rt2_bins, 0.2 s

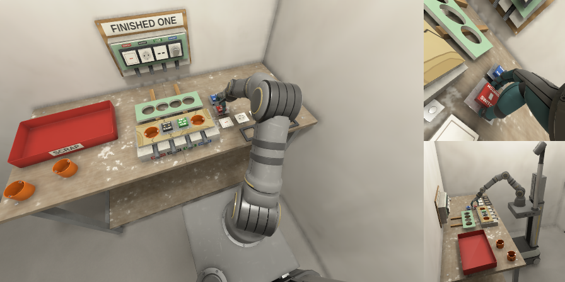R 584 -127 39, 0 0 -100, 100 -1 0, 54, tips 13 5 104, 20 72 105, 6 72 106. Base. Camera 7 134 641, 54 -19 -82, -34 -94 0

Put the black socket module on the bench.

0 128 128 130 128 128 128 83 128 128 128 128 128 128 128 128 128 128 128 128
